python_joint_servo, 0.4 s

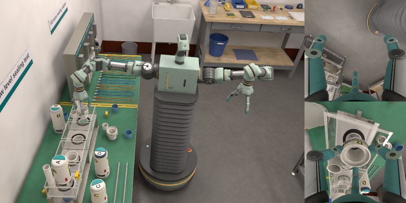R joints 67 95 -56 92 135 -119 -42, 329 -622 236, 7 3 -100, 17 98 4, 68, tips 0 -42 145, 37 22 145, -36 22 145. L joints 151 75 -114 118 -121 149 -120, 304 399 390, 0 0 -100, -26 -97 0, 142, tips 0 82 147, 71 -41 147, -71 -41 147. Torso joints 356. Base. Camera 1675 -80 1447, -78 -4 -63, -9 99 5
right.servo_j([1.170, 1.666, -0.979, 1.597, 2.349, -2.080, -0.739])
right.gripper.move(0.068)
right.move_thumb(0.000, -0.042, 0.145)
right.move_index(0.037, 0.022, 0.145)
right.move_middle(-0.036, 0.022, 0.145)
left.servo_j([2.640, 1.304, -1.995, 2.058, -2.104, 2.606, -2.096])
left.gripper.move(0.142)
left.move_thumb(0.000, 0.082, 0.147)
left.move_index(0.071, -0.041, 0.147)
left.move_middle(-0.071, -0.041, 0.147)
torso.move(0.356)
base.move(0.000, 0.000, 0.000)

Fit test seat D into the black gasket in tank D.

right.servo_j([1.147, 1.677, -1.036, 1.610, 2.286, -1.956, -0.808])
right.gripper.move(0.053)
right.move_thumb(0.000, -0.014, 0.136)
right.move_index(0.003, 0.000, 0.127)
right.move_middle(-0.002, 0.002, 0.129)
left.servo_j([2.642, 1.305, -1.996, 2.059, -2.105, 2.609, -2.098])
